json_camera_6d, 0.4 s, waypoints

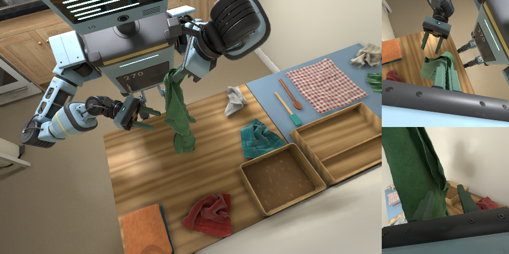R -128 -23 624, 96 26 -11, -28 85 -44, 48. L -39 -139 489, -57 28 77, 17 -88 45, 3. Base. Camera 1704, -5 -47 -88
{"right": {"position": [-0.128, -0.023, 0.624], "rotation": [0.021, -0.457, -0.889, -0.281, 0.851, -0.444], "gripper": 0.048}, "left": {"position": [-0.039, -0.139, 0.489], "rotation": [-0.801, -0.389, -0.455, 0.173, -0.879, 0.445], "gripper": 0.003}, "base": [0.000, 0.000, 0.000]}

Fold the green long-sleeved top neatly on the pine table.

{"right": {"position": [-0.115, -0.020, 0.623], "rotation": [0.021, -0.457, -0.889, -0.281, 0.851, -0.444], "gripper": 0.048}, "left": {"position": [-0.039, -0.139, 0.489], "rotation": [-0.801, -0.389, -0.456, 0.174, -0.878, 0.445], "gripper": 0.005}, "base": [0.000, 0.000, 0.000]}
